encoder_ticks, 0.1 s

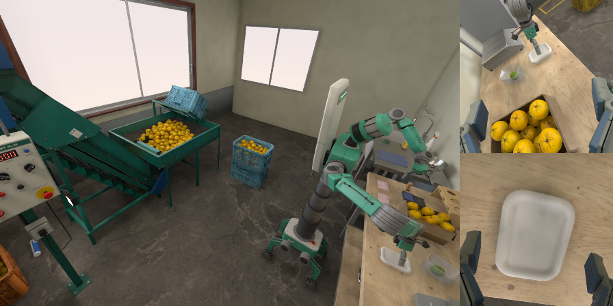R joints 110 49 48 116 79 56 65, 480 -308 63, 19 0 -98, 4 -100 1, 116. L joints 142 33 23 110 32 -44 45, 475 132 310, 0 -88 -48, -94 17 -30, 116. Torso joints 422. Base. Camera 12 -1390 1045, -47 71 -53, 81 59 7
3300,2611,2596,3366,2946,2684,2791,116,3665,2420,2309,3296,2417,1546,2564,116,422,0,0,2048

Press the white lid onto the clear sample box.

3270,2577,2602,3296,3050,2696,2710,116,3666,2421,2309,3297,2417,1546,2564,116,422,0,0,2048
